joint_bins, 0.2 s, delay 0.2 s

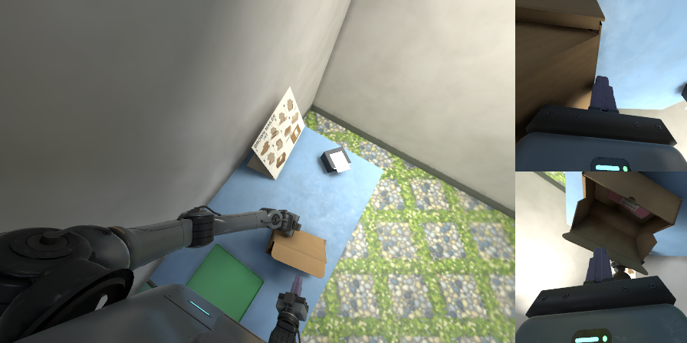R joints -30 33 -66 103 65 -10 -18, 184 -165 1039, 82 0 -57, -37 77 -52, 0. L joints 20 -2 -62 44 -15 -31 -11, 390 -82 882, 22 -32 -92, 98 11 19, 0. Torso joints 770. Base. Camera 209 28 1877, 32 18 -93, 49 -87 0

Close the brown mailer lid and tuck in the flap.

124 127 134 138 116 115 167 0 128 128 128 128 128 128 128 0 128 128 128 128
